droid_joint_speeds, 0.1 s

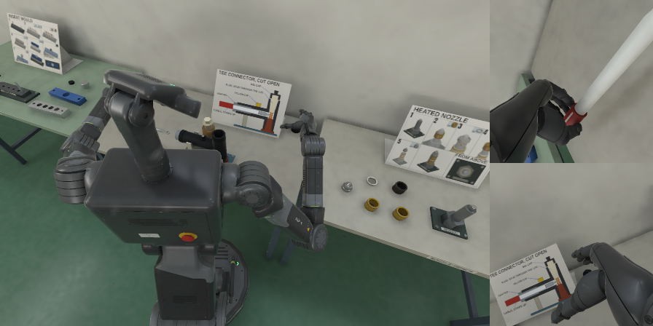R joints -13 37 35 128 48 -54 69, 429 -410 322, 71 54 -45, 65 -75 13, 96, tips 15 -12 123, 21 106 124, 4 106 125, -13 107 122, -28 104 102. L joints 56 34 -43 52 41 -62 -26, 634 414 114, -3 45 -89, -89 40 23, 23, tips 15 -27 124, 21 -65 126, 4 -66 125, -13 -61 121, -27 -62 110. Torso joints 382. Base. Camera -331 -190 996, 61 -2 -79, 0 -100 3

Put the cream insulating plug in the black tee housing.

[0.00, 0.00, 0.00, 0.00, 0.00, 0.00, 0.00, 0.00, 0.000, 0.000, 0.000, 0.000, 0.000, 0.000, 0.000, 0.000, 0.000, 0.000, 0.000, 0.000, 0.000, 0.000, 0.000, -0.09, 0.00, -0.04, 0.25, -0.17, -0.10, 0.32, 0.91, 0.000, 0.000, 0.000, 0.000, 0.000, 0.000, 0.000, 0.000, 0.000, 0.000, 0.000, 0.000, 0.000, 0.000, 0.000, 0.000, 0.000, 0.000, 0.00]
